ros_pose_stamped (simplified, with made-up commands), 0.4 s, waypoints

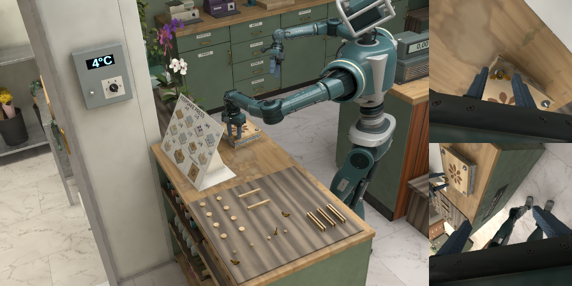R 526 -93 1069, -16 55 -82, 19 -80 -57, 110. L 511 346 933, 1 0 -100, 100 -3 1, 43. Base. Camera -494 1814 2034, 51 -67 -54, -82 -56 -9
right_pose: {position: {x: 0.5258, y: -0.0933, z: 1.0693}, orientation: {x: -0.947, y: -0.115, z: 0.050, w: 0.296}}
right_gripper: {position: 0.1100}
left_pose: {position: {x: 0.5107, y: 0.3462, z: 0.9329}, orientation: {x: 0.716, y: 0.698, z: 0.002, w: 0.004}}
left_gripper: {position: 0.0428}
base: {forward: 0.0000, left: 0.0000, turn_left: 0.000}

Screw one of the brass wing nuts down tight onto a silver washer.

right_pose: {position: {x: 0.5258, y: -0.0933, z: 1.0691}, orientation: {x: -0.947, y: -0.115, z: 0.050, w: 0.296}}
left_pose: {position: {x: 0.5099, y: 0.3466, z: 0.9330}, orientation: {x: 0.346, y: 0.938, z: 0.000, w: 0.002}}
base: {forward: 0.0001, left: -0.0003, turn_left: 0.000}
